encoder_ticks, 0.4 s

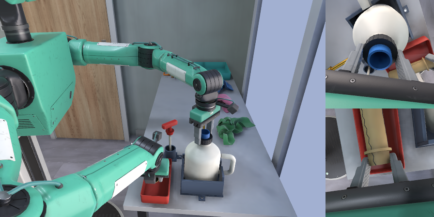R joints 86 60 -110 120 -93 47 -26, 474 -196 98, 5 44 -90, 99 -12 0, 36. L joints 87 -4 -88 59 86 -91 -163, 654 -119 208, 0 2 -100, -73 -68 -1, 56. Torso joints 678. Base. Camera 506 -775 685, 1 88 -48, 100 -3 -3
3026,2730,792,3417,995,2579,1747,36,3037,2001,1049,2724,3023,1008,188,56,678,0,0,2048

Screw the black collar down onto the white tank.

3026,2730,792,3417,995,2578,1747,23,3035,2003,1051,2728,3024,1011,178,72,678,0,0,2048
